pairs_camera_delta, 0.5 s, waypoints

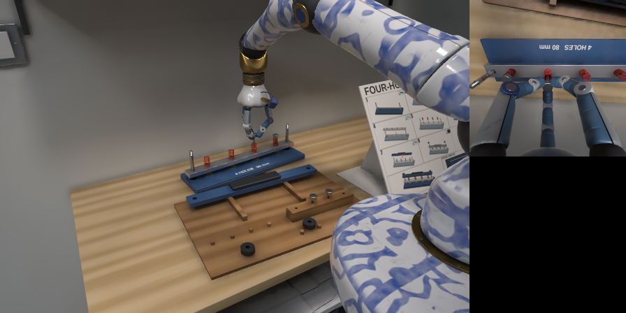R 56 -69 1000, 3 89 45, -100 4 -1, 12, tips 0 -14 146, 12 7 146, -13 7 146. Base. Camera 488, -4 -90 -44

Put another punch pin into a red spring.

position x=+1 y=+14 z=+7 rotation rx=+0.1 ry=+0.0 rz=+0.0 grip=-12 thumb thumb_x=+0 thumb_y=+13 thumb_z=-7 index index_x=-16 index_y=-9 index_z=-9 middle middle_x=+14 middle_y=-10 middle_z=-9 | base forward=+0 left=+0 turn_left=+0.0
